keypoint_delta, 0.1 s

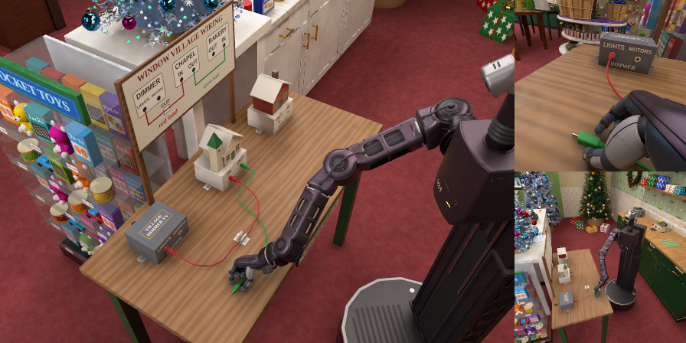R -58 1175 646, -33 83 -45, -81 0 59, 12, tips 13 22 104, 13 56 105, 6 37 63, -8 34 56, -18 33 50. Base. Camera 1189, 0 73 68, 100 0 0

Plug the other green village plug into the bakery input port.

R500502500496500503504500498t499504500i500496500m500500500r500500500l500500500
